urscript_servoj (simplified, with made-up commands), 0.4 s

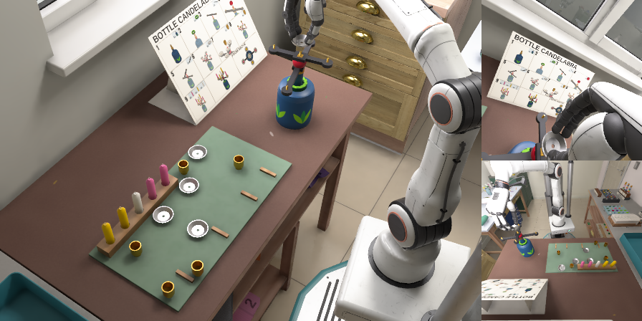R joints 46 -4 87 -8 74 -39, 475 -345 1091, 0 3 -100, 86 -50 -2, 29, tips 21 41 177, 33 89 178, 9 94 178, -14 61 79, -31 60 72. Torso joints 321. Camera 188 834 1934, 24 -62 -75, -93 -37 1
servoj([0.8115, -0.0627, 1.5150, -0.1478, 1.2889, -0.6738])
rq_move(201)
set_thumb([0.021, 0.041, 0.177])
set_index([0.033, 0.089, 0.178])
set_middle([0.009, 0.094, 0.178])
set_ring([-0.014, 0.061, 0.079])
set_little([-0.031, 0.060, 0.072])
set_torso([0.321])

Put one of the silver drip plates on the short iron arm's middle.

servoj([0.8088, -0.0676, 1.5331, -0.1446, 1.2721, -0.6676])
rq_move(229)
set_thumb([0.022, 0.052, 0.174])
set_index([0.033, 0.086, 0.177])
set_middle([0.009, 0.087, 0.176])
set_ring([-0.014, 0.062, 0.079])
set_little([-0.030, 0.059, 0.073])
